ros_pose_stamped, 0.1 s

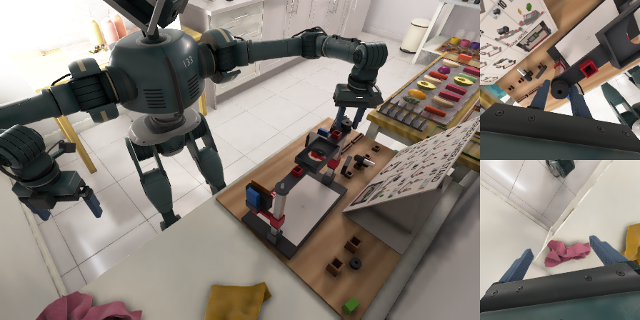R 350 -371 1018, 1 0 -100, 50 87 0, 110. L 499 387 1053, 2 0 -100, -63 -78 -1, 38. Base. Camera 854 -231 1544, -59 39 -71, 55 84 0
right_pose: {position: {x: 0.3505, y: -0.3708, z: 1.0178}, orientation: {x: 0.257, y: 0.966, z: -0.001, w: 0.003}}
right_gripper: {position: 0.1100}
left_pose: {position: {x: 0.4989, y: 0.3866, z: 1.0525}, orientation: {x: -0.943, y: 0.332, z: -0.008, w: 0.001}}
left_gripper: {position: 0.0382}
base: {forward: 0.0000, left: 0.0000, turn_left: 0.000}

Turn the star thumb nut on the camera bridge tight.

right_pose: {position: {x: 0.3503, y: -0.3706, z: 1.0175}, orientation: {x: 0.257, y: 0.966, z: -0.001, w: 0.003}}
left_pose: {position: {x: 0.4989, y: 0.3865, z: 1.0526}, orientation: {x: -0.905, y: 0.424, z: -0.008, w: 0.001}}
left_gripper: {position: 0.0252}
